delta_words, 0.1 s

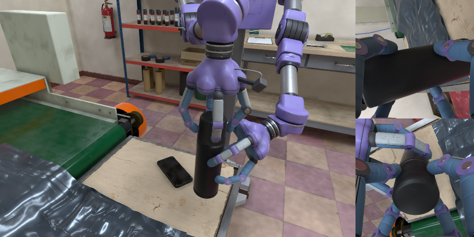R 91 299 499, 0 100 0, -100 0 6, 65, tips 0 -43 178, 45 -5 178, 7 41 176, -39 3 176. L 97 416 505, -89 36 -28, 3 66 75, 91, tips 0 55 177, 52 1 177, -6 -55 179, -54 -5 178. Camera 619, 0 49 87, 100 -1 0

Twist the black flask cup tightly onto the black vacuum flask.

R left 1 cw 2 close 15t500529486i456505476m484463481r535494481 L down 1 near 2 ccw 1 close 15t499471490i460481481m519544478r541527480
